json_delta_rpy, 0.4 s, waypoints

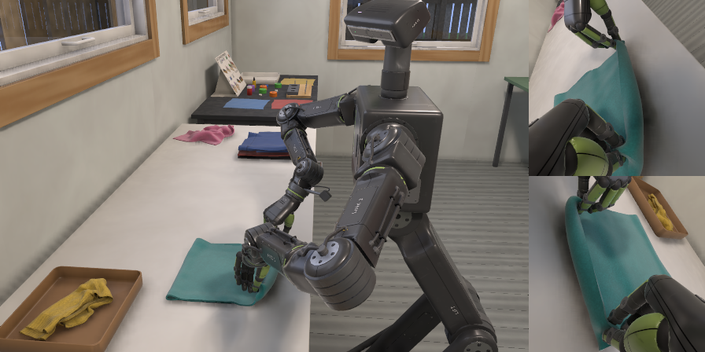R 295 -55 837, 4 -4 -100, 77 64 0, 0, tips 18 42 125, 22 55 127, 3 46 125, -13 47 122, -28 49 109. L 333 168 832, 13 3 -99, -20 98 0, 0, tips 13 -48 122, 22 -51 126, 3 -45 125, -13 -47 122, -28 -49 109. Base. Camera 188 1138 1534, 12 -92 -38, -99 -12 0

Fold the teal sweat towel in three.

{"right": {"position": {"x": -5.9, "y": 1.1, "z": -6.9}, "thumb": {"thumb_x": 1.8, "thumb_y": 35.2, "thumb_z": -19.6}, "index": {"index_x": -3.1, "index_y": -24.7, "index_z": -11.4}, "middle": {"middle_x": 3.1, "middle_y": -9.2, "middle_z": -5.4}, "ring": {"ring_x": 0.0, "ring_y": 0.6, "ring_z": 0.0}, "little": {"little_x": -0.4, "little_y": 0.8, "little_z": 0.0}}, "left": {"position": {"x": -5.6, "y": 0.6, "z": -6.1}, "rotation": {"roll": -0.1, "pitch": -0.1, "yaw": 0.0}, "grip": 0.01, "thumb": {"thumb_x": 6.2, "thumb_y": -30.1, "thumb_z": -18.1}, "index": {"index_x": -3.3, "index_y": 21.9, "index_z": -10.6}, "middle": {"middle_x": 2.8, "middle_y": 8.1, "middle_z": -5.4}, "little": {"little_x": 0.1, "little_y": -0.5, "little_z": 0.5}}, "base": {"forward": -0.1, "left": 0.4, "turn_left": 0.0}}
